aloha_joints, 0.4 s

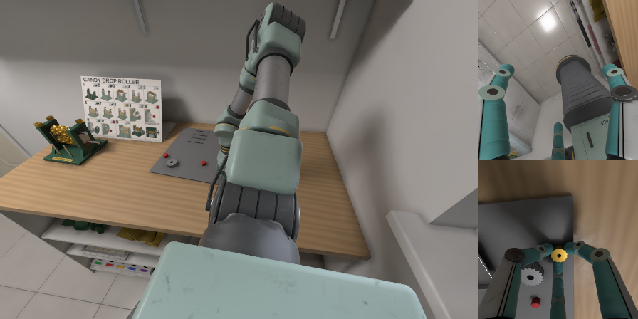R joints 6 118 -68 119 -93 29 126, 160 -572 23, 0 0 -100, 61 79 0, 21, tips 0 -18 146, 17 10 146, -15 8 145. L joints 129 10 -94 75 -99 129 -68, 452 11 433, 0 0 -100, 0 -100 0, 142, tips 0 82 147, 71 -41 147, -71 -41 147. Torso joints 399. Base. Head -80 42. Camera 39 -85 581, 13 -73 -67, -98 -18 0
[2.253, 0.178, -1.638, 1.309, -1.734, 2.244, -1.194, 1.00, 0.000, 0.082, 0.147, 0.071, -0.041, 0.147, -0.071, -0.041, 0.147, 0.096, 2.063, -1.189, 2.074, -1.615, 0.500, 2.206, 0.15, 0.000, -0.018, 0.146, 0.017, 0.010, 0.146, -0.015, 0.008, 0.145, 0.399, 0.000, 0.000, 0.000, -1.394, 0.734]

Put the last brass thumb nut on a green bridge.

[2.253, 0.179, -1.637, 1.310, -1.734, 2.244, -1.194, 1.00, 0.000, 0.082, 0.147, 0.071, -0.041, 0.147, -0.071, -0.041, 0.147, 0.120, 2.104, -1.191, 2.091, -1.560, 0.519, 2.150, 0.04, 0.000, -0.015, 0.144, 0.012, 0.007, 0.144, -0.009, 0.005, 0.142, 0.399, 0.000, 0.000, 0.000, -1.392, 0.734]
